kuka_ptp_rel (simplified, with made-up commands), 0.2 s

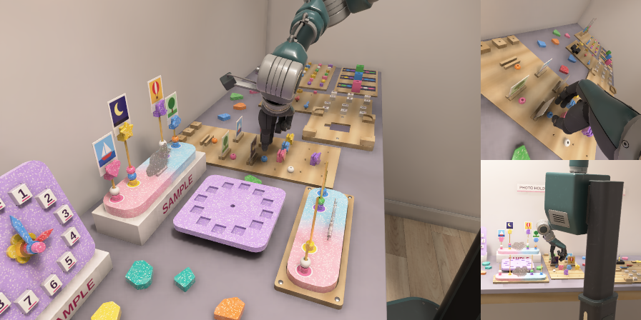R joints 58 49 -87 100 54 -109 168, 442 -286 882, 6 -2 -100, -40 -92 0, 23, tips 15 28 124, 24 66 126, 7 66 126, -10 40 66, -21 39 60. Torso joints 802. Base. Camera 669 381 1255, -20 -83 -52, -97 23 1

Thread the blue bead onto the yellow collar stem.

PTP_REL {A1 -1.05, A2 -1.24, A3 -0.39, A4 -2.11, A5 -1.29, A6 1.47, A7 0.06}
GRIP(23.1)
